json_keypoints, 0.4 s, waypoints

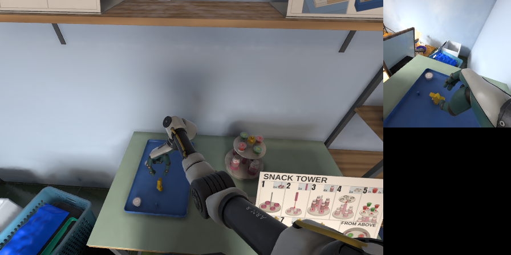R 532 -51 107, -38 18 -91, 42 91 0, 31, tips 15 24 124, 24 70 126, 7 70 125, -10 40 66, -22 39 59. Base. Head -20 43. Camera 83 -31 781, 68 -25 -69, -34 -94 0
{"arm": {"points": [577.7, -73.1, 215.3, 521.1, -74.6, 106.5, 542.9, -28.0, 106.6], "thumb": [15.2, 23.8, 124.0], "index": [23.6, 70.4, 125.9], "middle": [6.6, 70.1, 124.8], "ring": [-10.1, 40.5, 66.1], "little": [-21.7, 39.1, 59.4]}, "base": [0.0, 0.0, 0.000], "head": [-0.352, 0.752]}

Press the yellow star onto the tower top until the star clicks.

{"arm": {"points": [574.9, -72.7, 209.1, 518.4, -74.3, 100.2, 540.3, -27.8, 100.2], "thumb": [15.3, 23.6, 124.0], "index": [23.5, 70.3, 125.9], "middle": [6.6, 70.3, 124.0], "little": [-21.5, 39.1, 59.2]}}
